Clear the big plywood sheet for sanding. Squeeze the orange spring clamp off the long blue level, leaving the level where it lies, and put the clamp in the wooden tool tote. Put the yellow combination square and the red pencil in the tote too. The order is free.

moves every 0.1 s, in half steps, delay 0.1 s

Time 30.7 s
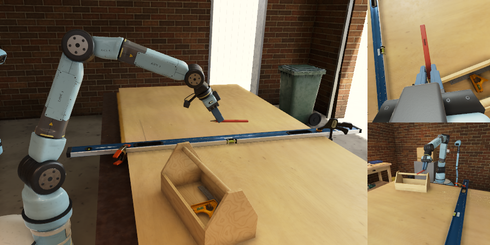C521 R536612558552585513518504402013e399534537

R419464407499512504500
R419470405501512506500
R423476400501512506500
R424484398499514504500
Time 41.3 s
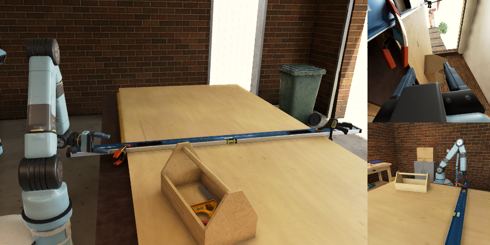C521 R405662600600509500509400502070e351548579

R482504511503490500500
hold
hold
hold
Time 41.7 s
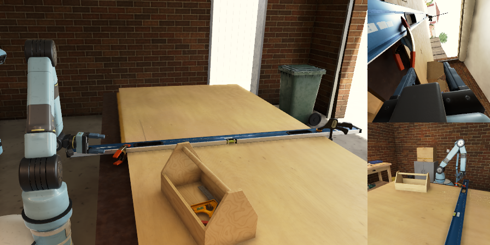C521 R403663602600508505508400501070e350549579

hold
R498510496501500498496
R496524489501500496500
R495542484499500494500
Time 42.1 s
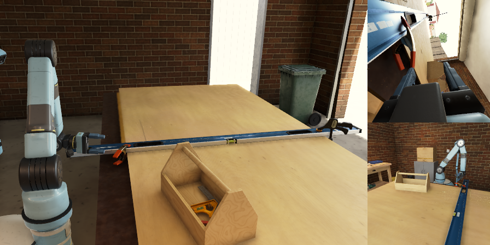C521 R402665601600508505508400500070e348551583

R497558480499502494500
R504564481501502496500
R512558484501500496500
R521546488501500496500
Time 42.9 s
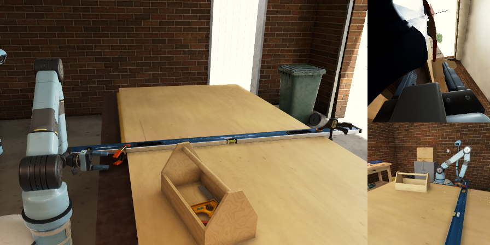C521 R409683596600502504502400500066e347572605

R529500502
R522498501
R513498500
R506498499
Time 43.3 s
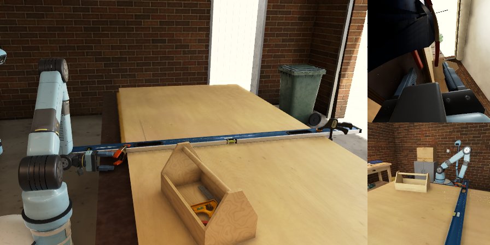C521 R415684596600502504502400500066e350572605

hold
hold
hold
R501498498500500500493
R504498495500502500460
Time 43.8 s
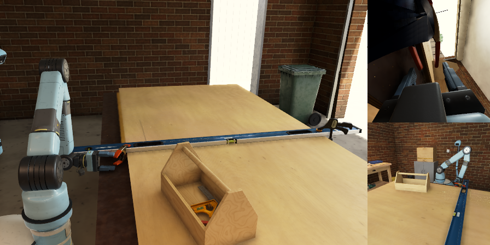C521 R415684596600502504502400500066e351572606

R502498497500502500460
R500498500500500500460
R500498500500500500460
R500498500500500500490
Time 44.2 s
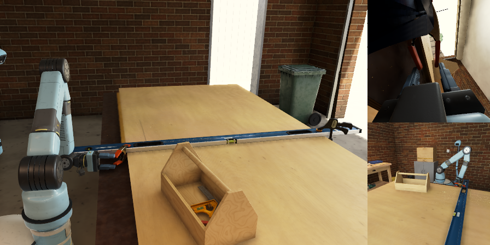C521 R416684596600502503502400500049e351572606

R498498499500500500490
R498496499498500499490
hold
R500498500500500500500
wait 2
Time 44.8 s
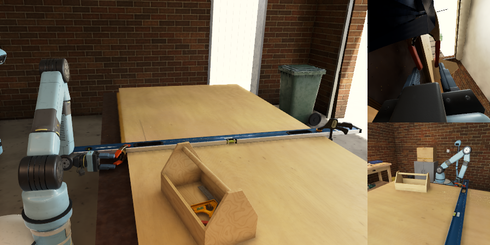C521 R416684596600502503502400500048e351572606

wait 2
R498498499
R494498498
R489498494500502500500
R486496492500504500500
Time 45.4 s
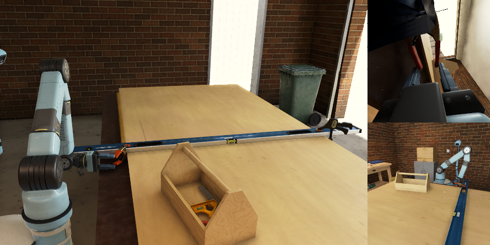C521 R414684595600502503502400500048e350573606

R484496491500504500500
R481498488500504500500
R480498487500506500500
R478498489
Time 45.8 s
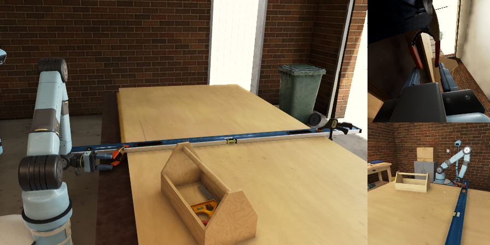C521 R411684593600502500502400500048e348572605

R478496486500504500500
R478496483498506499500
R479498484500506500490
R483498490500504500462
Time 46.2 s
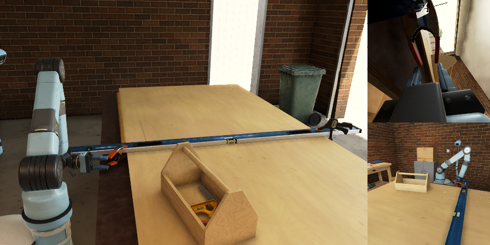C521 R407684590600502497502400500038e345572605

R489498494
hold
hold
hold
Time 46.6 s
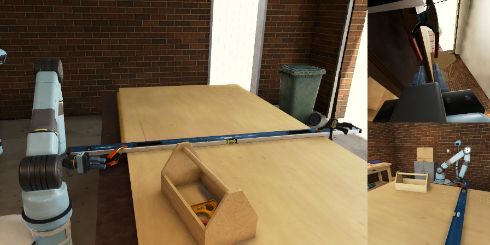C521 R405684589600502495502400500014e345572604

hold
R500498500500500500540
R500498500500500500540
R498498499500500500540
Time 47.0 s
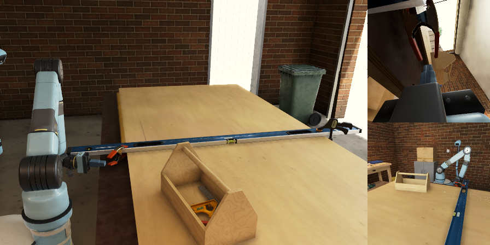C521 R405684589600502495502400500000e345572604

R498498499500500500540
R500498500500500500540
R500498500500500500540
R500496500500500500539
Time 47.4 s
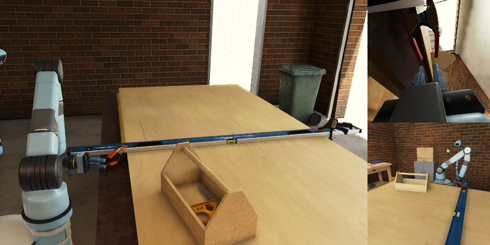C521 R405684589600502495502400500036e345572604

hold
R500498500
hold
hold
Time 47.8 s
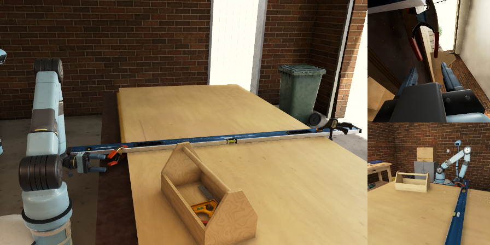C521 R405684589600502495502400500066e345572604

hold
hold
R503498502
R505498506500498500500
R512498511500496500500
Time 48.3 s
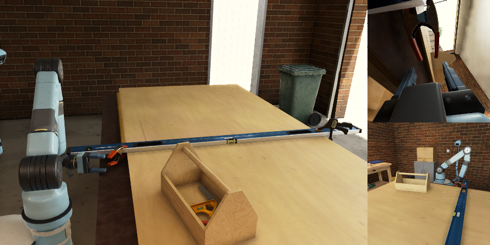C521 R406684590600502496502400500066e345572604

R515498514500494500500
R515498514500494500500
R510498510500496500500
R506498505
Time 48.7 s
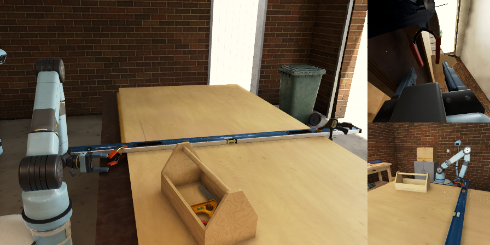C521 R408684592600502499502400500066e347572605

R502498501
hold
hold
R500494497500500500493
R500492497500500500460
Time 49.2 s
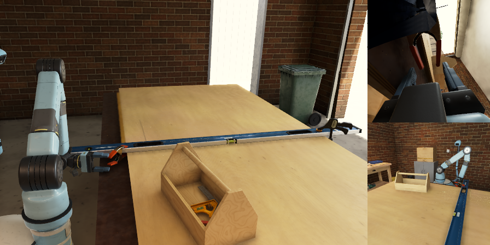C521 R409684593600502500502400500066e347572605

R500494497500502500460
R500498500500502500460
R500498500500500500460
R500498500500500500490
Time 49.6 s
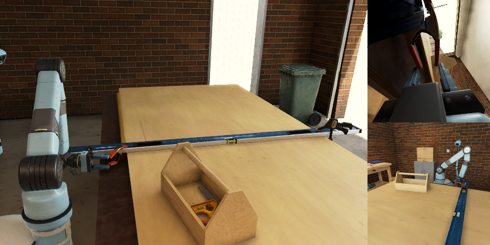C521 R409683593600502499502400500046e347572604

R500498500500500500490
R500498500500500500490
hold
hold
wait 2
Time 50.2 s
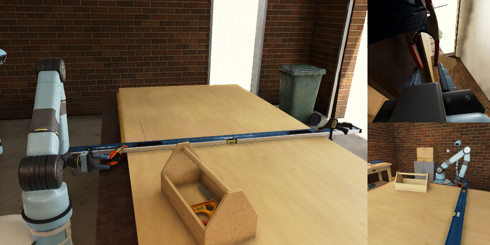C521 R409683593600502499502400500046e347572604

R498496499500500500490
R498496499500500500490
R500498500500500500490
R500498500
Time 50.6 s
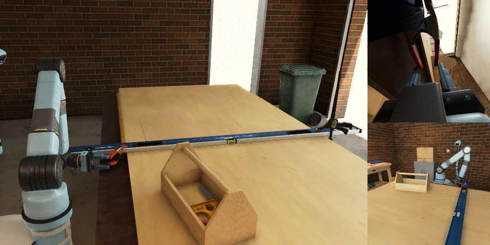C521 R409683593600502499502400500045e347572604

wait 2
R497496500
R495496504
R490496503
R487498500
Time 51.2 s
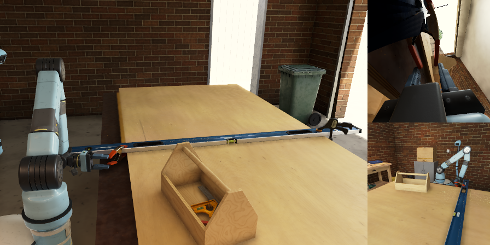C521 R408683593600502499502400501045e347571604

R487498498
R486496495
R488496493
R486496495
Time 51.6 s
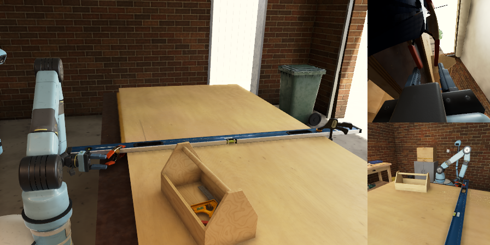C521 R405683592600502499502400501045e345571603

R488498496
R492498497
R497498498
hold
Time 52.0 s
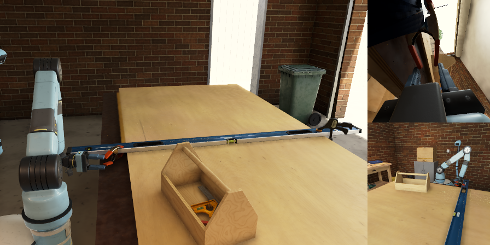C521 R403683591600502499502400501045e344571603

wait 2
R498494499501502498500
R497492498
R494490495501502498500
R492490491500504500500
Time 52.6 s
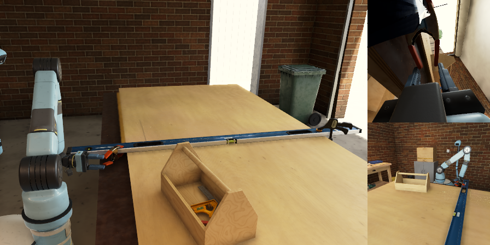C521 R403682591600502498502400500045e343571603

R488490483500508500500
R486492475501512498500
R483492470501514498500
R482490467501516498500
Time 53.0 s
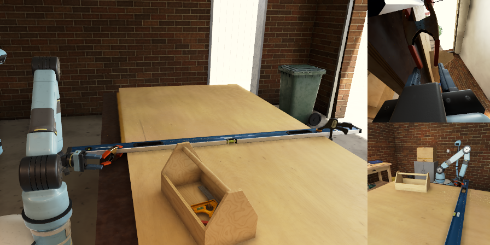C521 R400681587600502492502400500045e343569601

R482476467503518500500
R484462471503518500500
R489442474500520500500
R497430480497520500529
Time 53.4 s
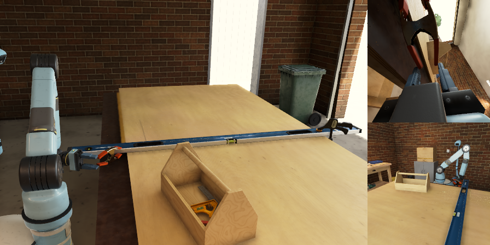C521 R397674580597502477502400500045e345561594

R517428488489522504500
R534434495480526510500
R555446503470528520500
R567454510461528528500
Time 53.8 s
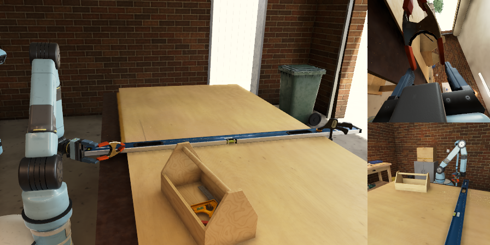C521 R403660578591507459513402513082e357548580

R575458513456528535500
R576458515457526538500
R578458516459524542500
R578458516461524546500
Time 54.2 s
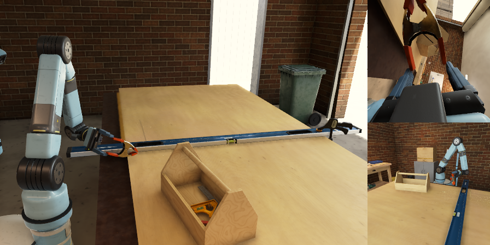C521 R420652582577515438545419537082e372542571

R580458517466522549500
R580460517469518552500
R578460519472516554500
R579458521475514556490
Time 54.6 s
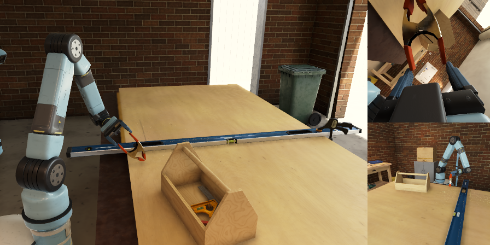C521 R435645585561524424574448543082e383541566

R580460520480512557500
R576464519484510555500
R559480514489506544490
R540498510493504530500
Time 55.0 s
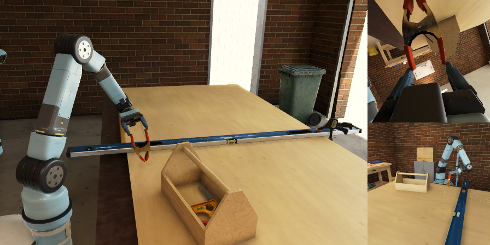C521 R451637589541535415591489539079e393542565

R521516506495502516494
R508528503
R500524500
R497516500
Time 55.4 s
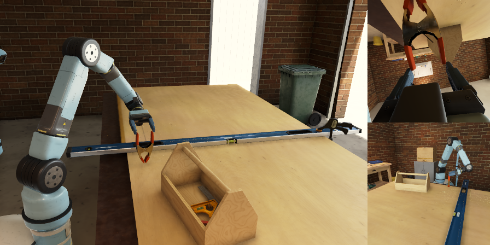C521 R455642590535537414592501538081e397545568

R497506500
hold
hold
hold
R498500499
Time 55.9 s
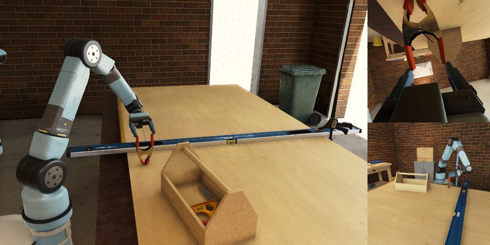C521 R455644590536537414592500538081e397546569

R498502499500500500513
R500506500498500499500e494504511
R500508500497500498500
R499508502496500499500
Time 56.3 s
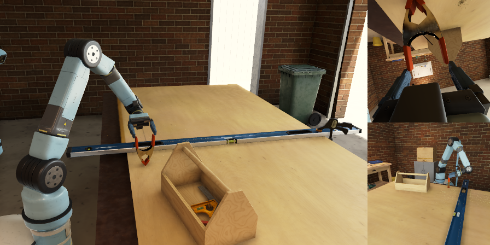C521 R455645590536535414592500538094e397547571

R498508499494500498500
R498510499492500497500
R498512499492500497500
R500516500494500498500
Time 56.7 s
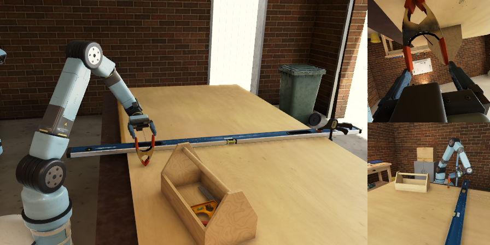C521 R455646591537529412592500538094e397549574

R501518498496500499500
R500516497496500499500
R500518497
R500518500500500500497
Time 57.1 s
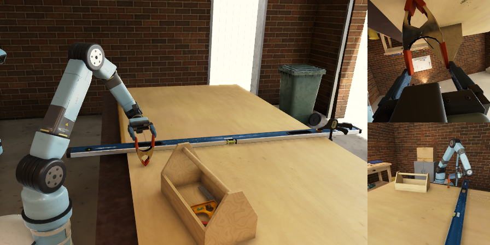C521 R455648591537526411592500539094e398551577

R501518498500500500496
R501518498
R498520499504500501500
R498520499
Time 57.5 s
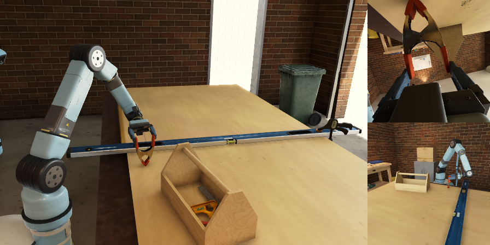C521 R455651591537525411592500538094e399552579

R501520498
R501520498506500502500
R500520500
R498518499506498502500
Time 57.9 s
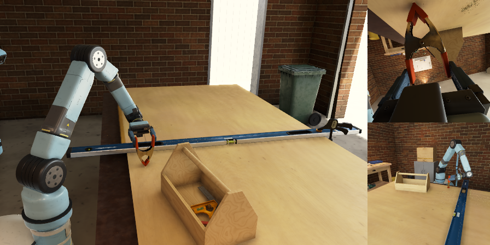C521 R455653591537527411592500538094e400553579

R501518498
R501516498504500501500
R500516497504500501500
R498516499504500501500
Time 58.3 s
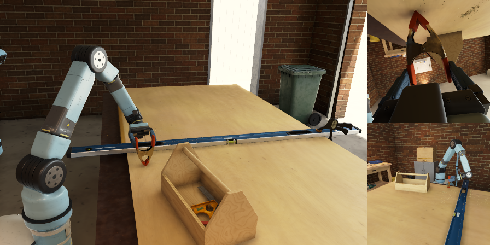C521 R455657590537529412592500539093e400554580

R500516500504500501500
R501514498504500501492
hold
hold
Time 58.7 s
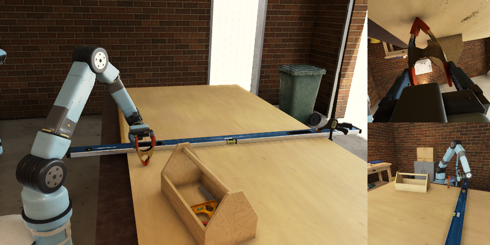C521 R455658591537530412592500539093e401554580

hold
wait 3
R500492500
R500478497
R492458487505504504500
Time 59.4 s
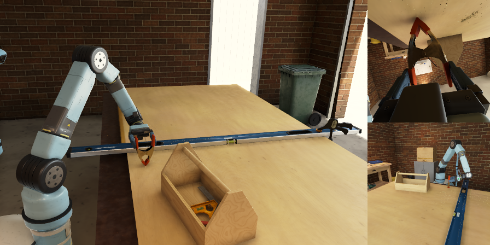C521 R455657590537531412592500539093e400553579

R484444475508510506500
R474432455516516509500
R463426440522522514500
R454428418530530517500
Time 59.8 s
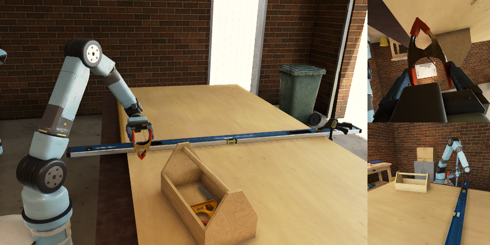C521 R450644581525543413596503529093e395542563

R450432410536536519500
R450436403540540517500
R453442402544540515500
R461450401547542510500
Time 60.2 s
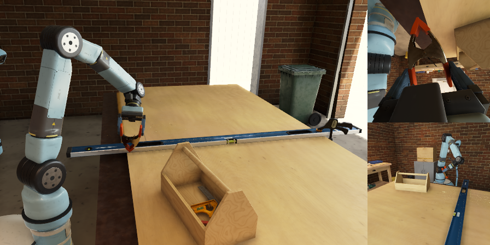C521 R440631562496568427599511504093e384530533

R471456401551544505500
R485468406551546498500
R494476411550546493500
R508486416547546488500
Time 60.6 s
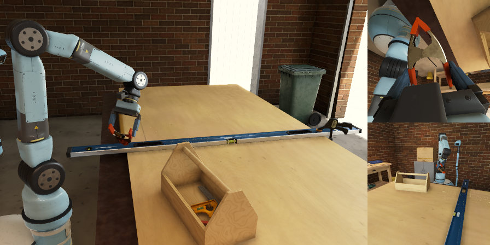C521 R436624541477590462596515476093e366526507

R519496417546548482500
R533510422541548476500
R545520424537550470500e446510455
R557532427532550467500
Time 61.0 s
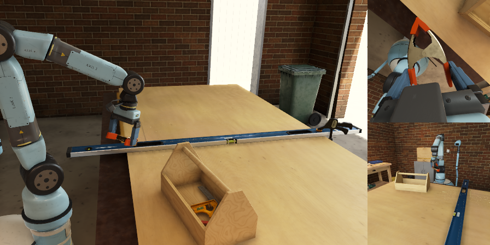C521 R443627524486599500584512447093e352528495

R567540430529550464500
R578550436524550461500
R584556438519550462500
R588560449514546465500
